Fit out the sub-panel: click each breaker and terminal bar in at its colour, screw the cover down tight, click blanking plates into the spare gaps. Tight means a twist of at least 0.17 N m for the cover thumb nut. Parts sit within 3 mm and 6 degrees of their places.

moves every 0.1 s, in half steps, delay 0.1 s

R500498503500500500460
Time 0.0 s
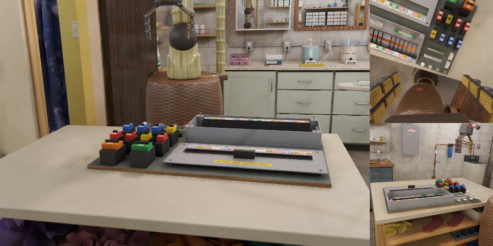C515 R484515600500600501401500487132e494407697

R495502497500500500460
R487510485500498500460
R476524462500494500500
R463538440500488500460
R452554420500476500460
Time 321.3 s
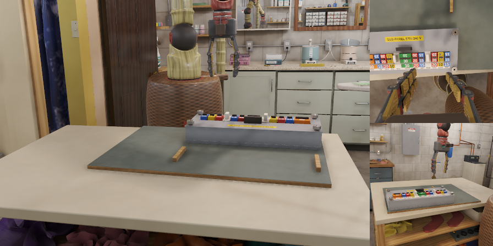C515 R530543593502600500404501526069e505417678

hold
hold
hold
hold
hold
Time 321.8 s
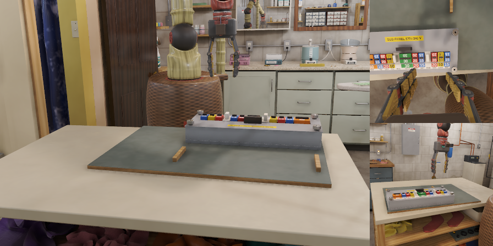C515 R530543593502600500404501526069e505417678

done
